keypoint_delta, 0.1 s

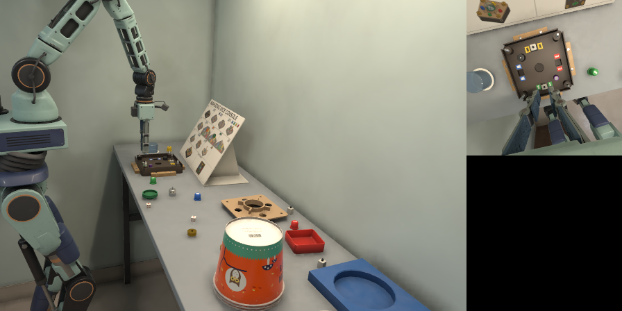R -333 445 1415, 0 100 0, 42 0 -91, 22. Base. Camera 543, 2 31 95, 100 -7 0

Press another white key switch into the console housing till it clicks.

R500500500500500500500501500 B500500500
